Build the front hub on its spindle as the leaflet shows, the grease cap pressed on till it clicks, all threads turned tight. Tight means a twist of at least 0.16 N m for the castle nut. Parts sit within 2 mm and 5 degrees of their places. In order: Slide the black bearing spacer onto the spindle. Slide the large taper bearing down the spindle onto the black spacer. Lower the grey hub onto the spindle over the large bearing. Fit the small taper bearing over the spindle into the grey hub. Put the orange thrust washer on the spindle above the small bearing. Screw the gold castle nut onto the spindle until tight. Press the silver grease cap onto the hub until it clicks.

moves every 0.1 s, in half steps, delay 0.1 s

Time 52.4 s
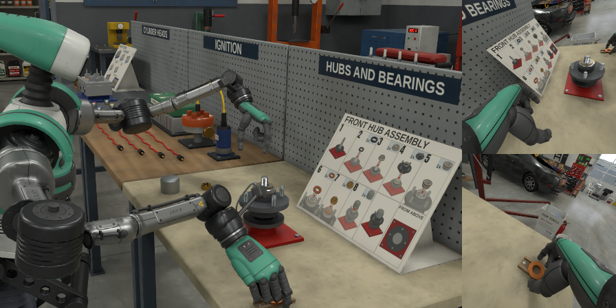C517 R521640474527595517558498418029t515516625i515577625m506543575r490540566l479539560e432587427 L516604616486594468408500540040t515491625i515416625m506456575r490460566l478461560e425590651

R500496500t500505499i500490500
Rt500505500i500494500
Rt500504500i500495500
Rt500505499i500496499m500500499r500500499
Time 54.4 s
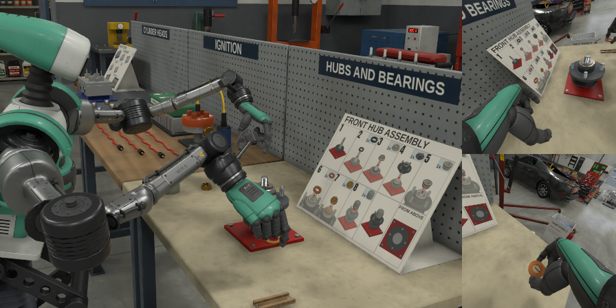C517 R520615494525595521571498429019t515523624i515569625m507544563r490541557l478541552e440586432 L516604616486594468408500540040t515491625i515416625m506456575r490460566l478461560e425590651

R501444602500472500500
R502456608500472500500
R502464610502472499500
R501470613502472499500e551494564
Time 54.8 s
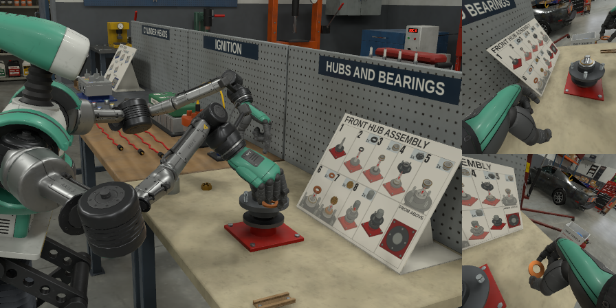C517 R520604515520595525583498444020t515523624i515569625m507545562r490543556l478542551e452586442 L516604616486594468408500540040t515491625i515416625m506456575r490460566l478461560e425590651

R499472613500470500500e548490566
R499476613500470500500e545490569
R500478609502472499500e538492569
R501484596502476499500
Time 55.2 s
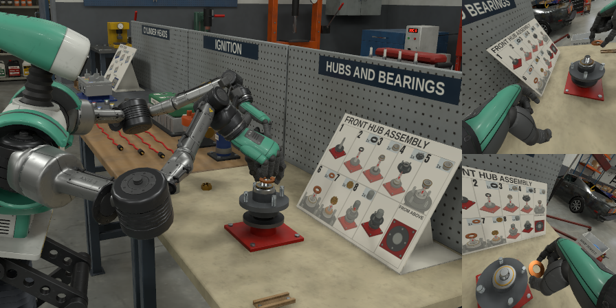C517 R520599538514595529593498462020t515523624i515569625m507545562r490543556l478542551e462584456 L516604616486594468408500540040t515491625i515416625m506456575r490460566l478461560e425590651

R501492577502480499500
R501510549502488499500
R500520523501494497500
R500518506
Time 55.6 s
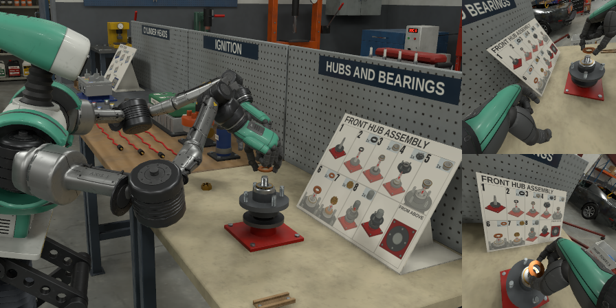C517 R520599552511595531596498473020t515523624i515569625m507545562r490543556l478542551e466584466 L516604616486594468408500540040t515491625i515416625m506456575r490460566l478461560e425590651

hold
hold
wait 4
R497502499
R497506499
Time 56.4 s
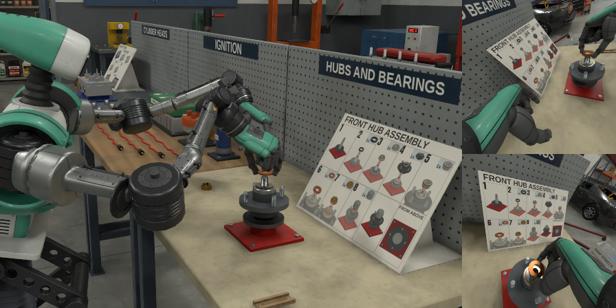C517 R520601552511594531597497474020t515523624i515569625m507545562r490543556l478542551e466585466 L516604616486594468408500540040t515491625i515416625m506456575r490460566l478461560e425590651

R498508501
R498510501
R498510501
R497510499
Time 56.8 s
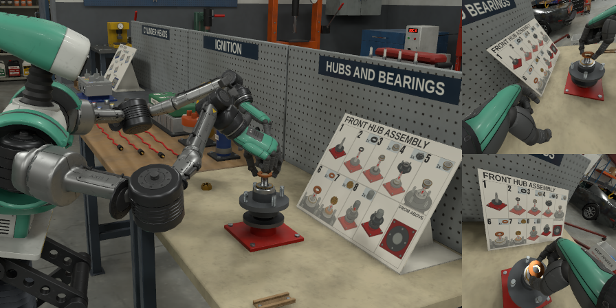C517 R520602552511594531597497474020t515523624i515569625m507545562r490543556l478542551e466586466 L516604616486594468408500540040t515491625i515416625m506456575r490460566l478461560e425590651

R500510500
R500510500
R500510500
R498508501
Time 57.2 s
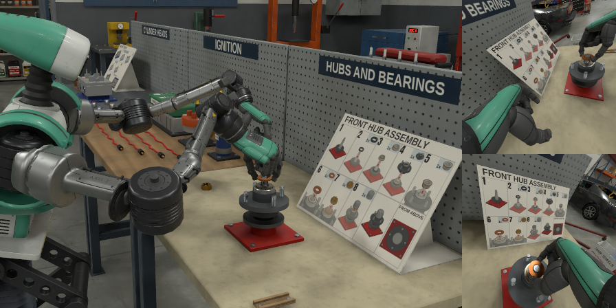C517 R520605552511594531597497474020t515523624i515569625m507545562r490543556l478542551e466587466 L516604616486594468408500540040t515491625i515416625m506456575r490460566l478461560e425590651

R498508501
R498510501
R499510498
R499510498
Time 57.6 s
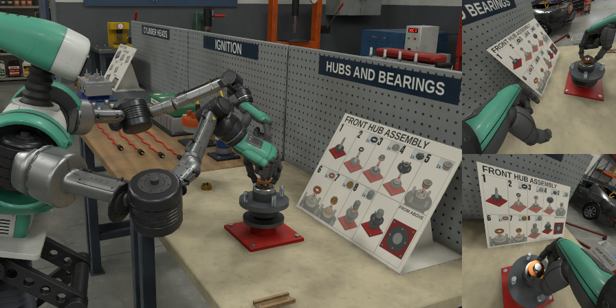C517 R520607552511594531597497474020t515523624i515569625m507545562r490543556l478542551e466588465 L516604616486594468408500540040t515491625i515416625m506456575r490460566l478461560e425590651

R500506500
R500498500
hold
hold
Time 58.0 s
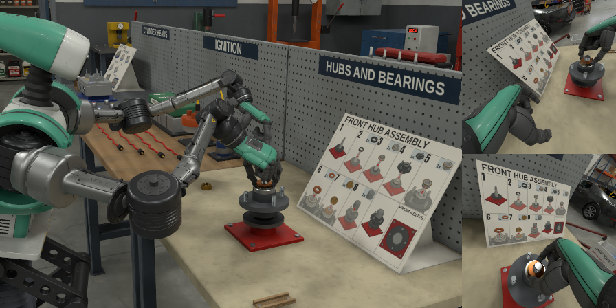C517 R520607552511594531597497474020t515523624i515569625m507545562r490543556l478542551e465589465 L516604616486594468408500540040t515491625i515416625m506456575r490460566l478461560e425590651

hold
Rt500513497
hold
Rt500512497i502488497
R498500501t500506499i501495499 L488504507504494499500
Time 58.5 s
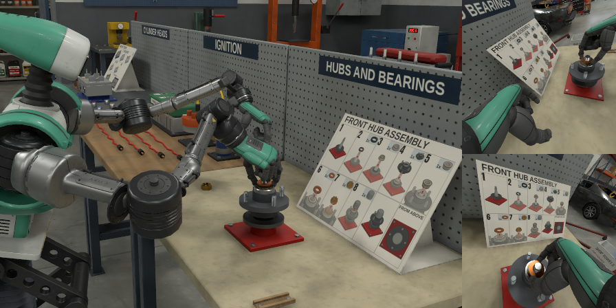C517 R520607552511594531597497474020t515523624i515569625m507545562r490543556l478542551e465588465 L516604616486594468408500540040t515491625i515416625m506456575r490460566l478461560e425590651

R498502501t501500500i500501500 L469510514508488499500
Rt501499500 L446518526514478497500
R500498500t500498500i500501500 L429522533518472496500
R499482492t500498500i500502500 L420528538520468497500
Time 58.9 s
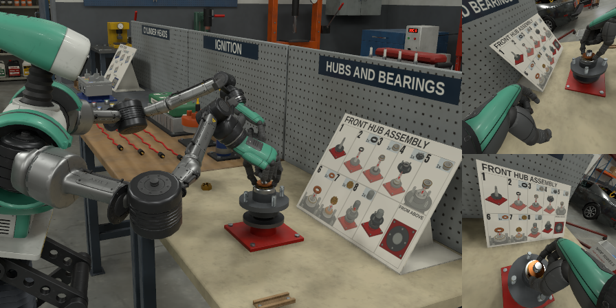C517 R520608552511594531597497474022t516521624i515571626m507545562r490543556l478542551e465589465 L511606618489596473405499533040t515491625i515416625m506456575r490460566l478461560e418592657

R499458481t500496500i500504500 L418534537522468496500
R510438458501498502500t500493500i500508500m500499505r500498504l501498503 L420548536522470496500
R526432437501494502500t500495500m500498507r500499504l500499503 L421564534521470499500
R542438416501492502500m500499508r500498507l500499504 L428576531519472499500
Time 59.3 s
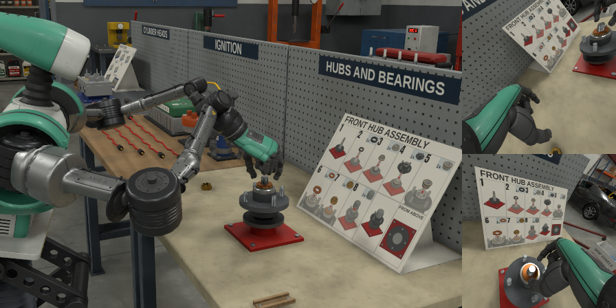C517 R520601548511594531597498475028t515517624i515575626m507545563r490542556l478542551e465586463 L495614627498599487401499510040t515491625i515416625m506456575r490460566l478461560e398592667

R550454405501492502500m500500506l500499502 L438582527516474498500
R553468401503492501500m500500505r500500504l501497504e473486450 L456574518512482498500
R552476404503492501500r500500502l501498503e475488456 L474558510506490500500
R545482419503494501500r500500502l501499503e479492467 L491534503
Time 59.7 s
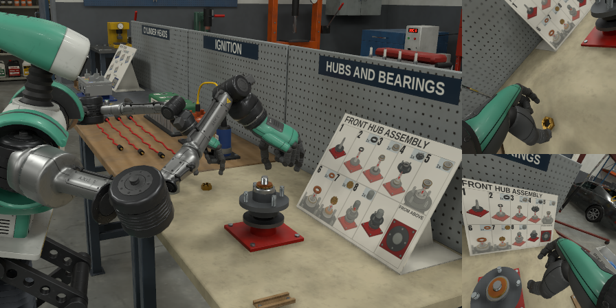C517 R530591530507594532598499480032t515514624i515579626m507544572r490541563l478539556e461583454 L482629633500600498400500492040t515491625i515416625m506456575r490460566l478461560e383590671

R534490441501494502500r500500502
R518494468r500500502
R506498487l500501501
hold
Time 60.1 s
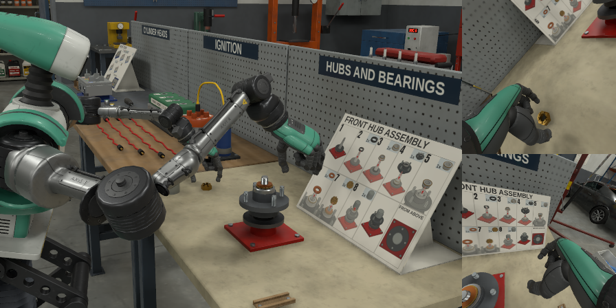C517 R537588518505594534599501484032t515514624i515579626m507543574r490541566l479538559e458582449 L481634633500600499400500490040t515491625i515416625m506456575r490460566l478461560e381590671

R500500500
L500500500
hold
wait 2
L499500503502492499500
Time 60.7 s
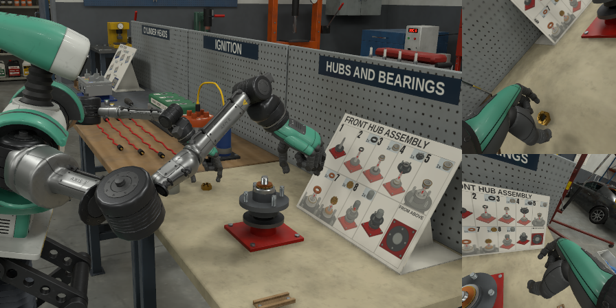C517 R537588517505594533599500484032t515514624i515579626m507543574r490541566l479539559e458582449 L481634633500600499400500491040t515491625i515416625m506456575r490460566l478461560e381590671

L501500504502482499500
L502502506500472500500
L503502508500466500500
L503502508502464499500
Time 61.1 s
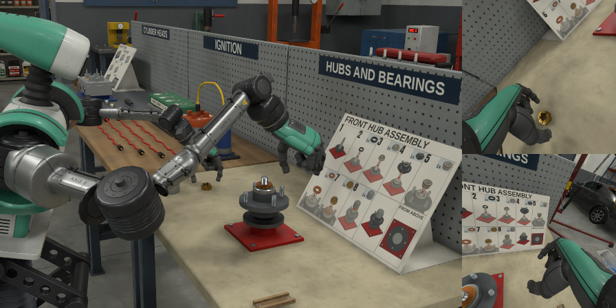C517 R537588517505594533599500484032t515514624i515579626m507543574r490541566l479539559e458582449 L482634634500600500402500480040t515491625i515416625m506456575r490460566l478461560e383591671

L503504508502468499500
L502516506502478499500
L500528504500488500500e506504498
L498524501
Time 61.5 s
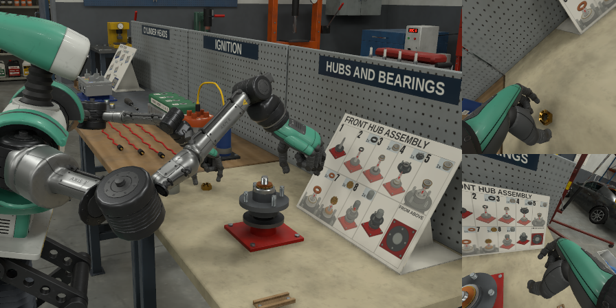C517 R537588517505594533599500484032t515514624i515579626m507543574r490541566l479539559e458582449 L482637636500600501409500458040t515491625i515416625m506456575r490460566l478461560e386594670

hold
hold
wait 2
L500502500t500494500i500505500
L500506500
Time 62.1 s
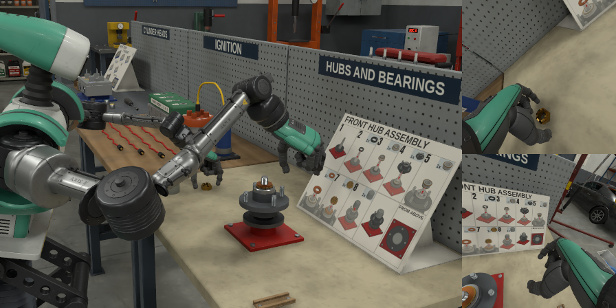C517 R537588517505594533599500484032t515514624i515579626m507543574r490541566l479539559e458582449 L482639636500600500409500457040t515491625i515416625m506456575r490460566l478461560e386594670

L500510500i500505500
L500510500t500496500i500505500
L500510500i500505500
L500500500t500497500
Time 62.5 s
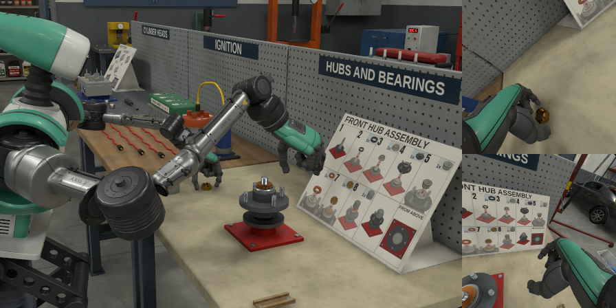C517 R537588517505594533599500484032t515514624i515579626m507543574r490541566l479539559e458582449 L482640636500600500409500458032t515486625i515421625m506456575r490460566l478461560e386594670

Lt501499500i500501500
Lt500496499i500505499m500500498r500500499l501499499
Lt500496499m500500497r500500497l501499498
Lm500500497l501500497
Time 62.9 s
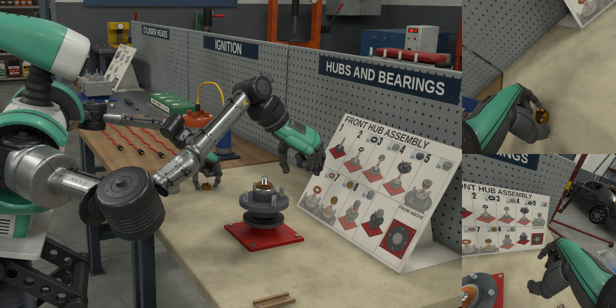C517 R537588518505594533599501484032t515514624i515579626m507543574r490541566l479539559e458582449 L482640636500600500409500458028t515484624i515425625m506456574r490460565l479461559e386594670

Lt500497500m500500497r500500497l500500497
Lt500497501i500502501m500500502r500500503l500501502
Lt500492501l500500503
Lt500491501i500503501
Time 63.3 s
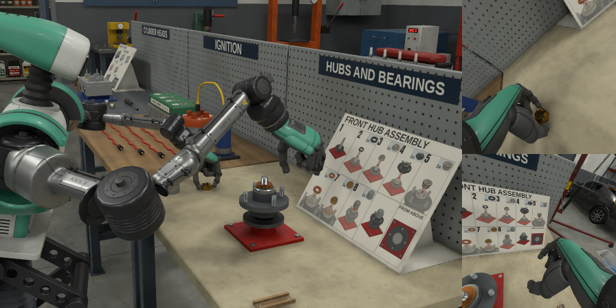C517 R537588517505594533599500484032t515514624i515579626m507543574r490541566l479539559e458582449 L482640636500600500409500458022t515480624i515429625m506456571r491460563l479461557e386594670

Lt500495500i500505500
Li500503500
Lt501493498i501506498r500500499l500500499
Lt501487497i501511497m500500497r500500497l500500497
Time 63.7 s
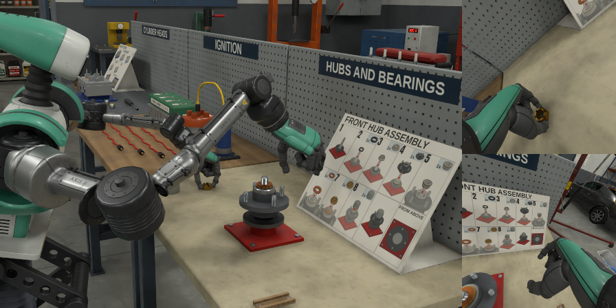C517 R537588517505594533599500484032t515514624i515579626m507543574r490541566l479539559e458582449 L482640636500600500409500458016t515475625i515432626m506457574r490460566l479461560e386594670

Lt501483495i501514496
Lt501484496m500500497r500500497
Lt501485496m500500497r500500497l501499498
Lm500500497l501499498
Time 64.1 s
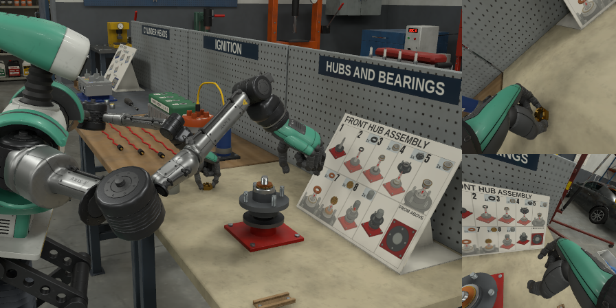C517 R537588517505594533599500484032t515514624i515579626m507543574r490541566l479539559e458582449 L482640636500600500409500458013t515473624i515433625m507456571r491460563l479461557e386594670

Lm500500497r500500497l501499498
Lm500500497r499500497l500500498
hold
Li502514496m500500497r500499497l500500498
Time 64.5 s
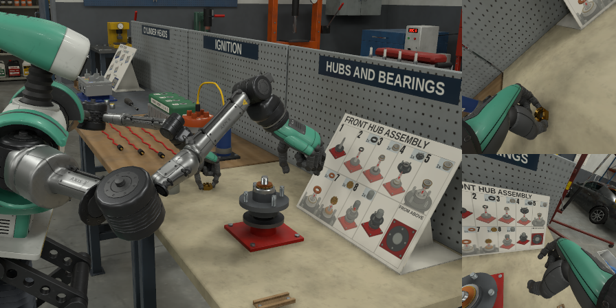C517 R537588517505594533599500484032t515514624i515579626m507543574r490541566l479539559e458582449 L482640636500600500409500458013t515473624i515433625m507456567r490460559l479460554e386594670

hold
L500502500
Lm500499498r499499499l500499499
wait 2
L501480497r500498499l500499499
L504458492
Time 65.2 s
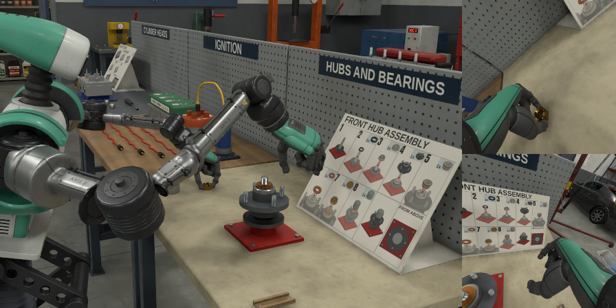C517 R537588517505594533599500484032t515514624i515579626m507543574r490541566l479539559e458582449 L482640636500600500409500458013t515473624i515433625m507455563r490458557l478459552e386594670

L512434474500506500500
L519426454500512500500
L530422436502516499500
L536424423502518499500
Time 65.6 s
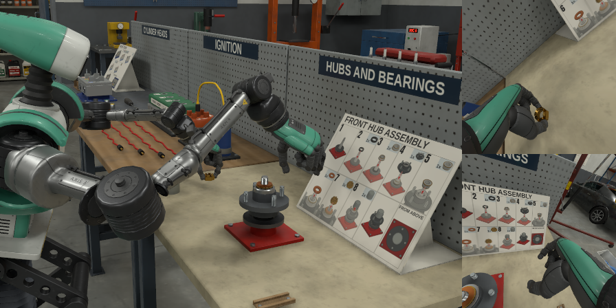C517 R537588518505594533599500484032t515514624i515579626m507543574r490541566l479539559e458582449 L484629631500600500408500461013t515473624i515433625m507455563r490457556l478458551e391594669

L539426415500520500500
L540428413500520500500e590492460
L541436410500522500500e588486455
L542442406502522499500e585484447
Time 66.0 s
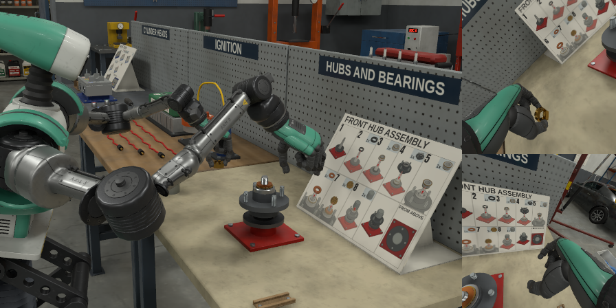C517 R537588518505594533599500484032t515514624i515579626m507543574r490541566l479539559e458582449 L492614615500600500404500474013t515473624i515433625m507455563r490457556l478458551e408595662

L545452402500524500500e582484440
L545458398499524498500e577482437
L547468397499524498500e571482433
L547474395499524498500e565482429
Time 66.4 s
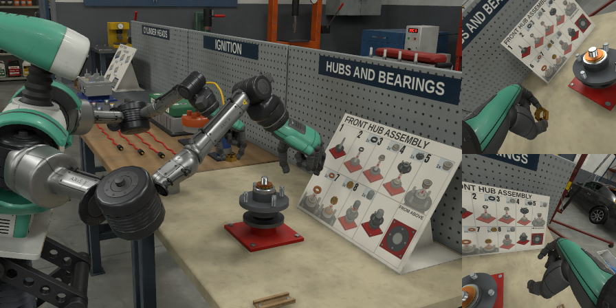C517 R537588517505594533599500484032t515514624i515579626m507543574r490541566l479539559e458582449 L501604595500600500400500490013t515473624i515433625m507455563r490457556l478458551e425591650

L549474395499526498500t500486496e560478425
L549476395499526498500
L547476397499524498500
L546480400499524498500
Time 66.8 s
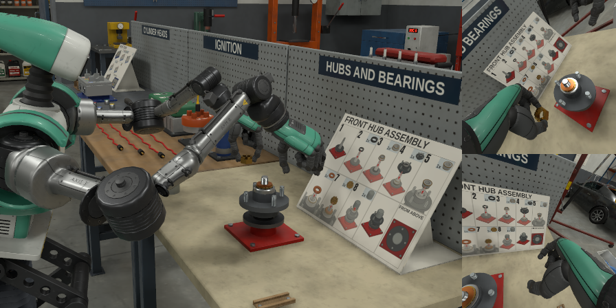C517 R537588518505594533599500484032t515514624i515579626m507543574r490541566l479539559e458582449 L511599573500600500400500508013t514473624i515433625m507455563r490457556l478458551e438587635

L542484412499522498500
L535494427499518498500
L522510456499510498500
L509522479499504498500
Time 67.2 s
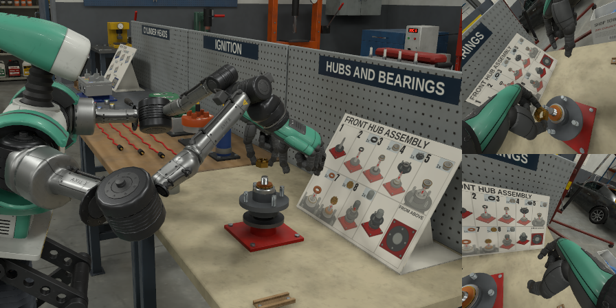C517 R537588517505594533599500484032t515514624i515579626m507543574r490541566l479539559e458582449 L520596555500600500403500523013t514472624i515433625m507455563r490457556l478458551e445582619

L503518497
L500508500
hold
hold
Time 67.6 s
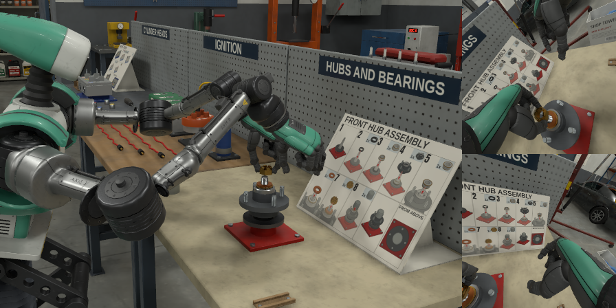C517 R537588518505594533599500484032t515514624i515579626m507543574r490541566l479539559e458582449 L521599552500600500403500525013t514473624i515433625m507455563r490457556l478458551e446584617

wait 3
L497500499
L495502498
L493506498
L494508500
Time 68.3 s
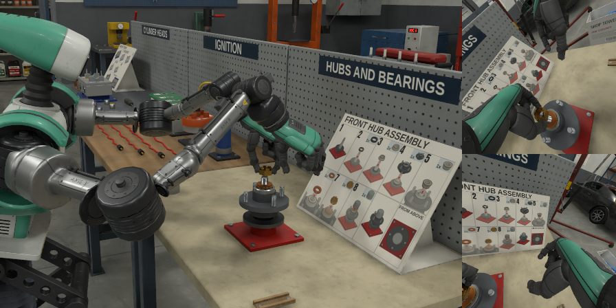C517 R537588517505594533599500484032t515514624i515579626m507543574r490541566l479539559e458582449 L521600552500600500403500525013t514473624i515433625m507455563r490457556l478458551e446584617

L496510501
L498510501
L500510500
L500510500
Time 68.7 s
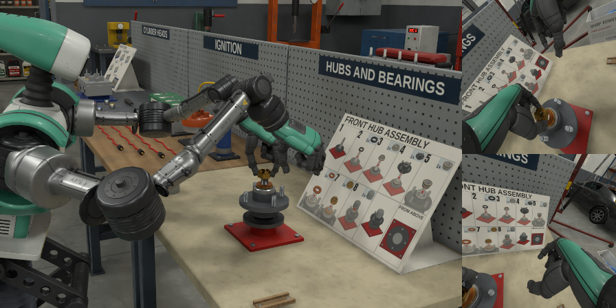C517 R537588517505594533599500484032t515514624i515579626m507543574r490541566l479539559e458582449 L520602552500600500403500525013t514472624i515433625m507455563r490457556l478458551e445585618

L500510500
L499510498
L499510498
L497510499
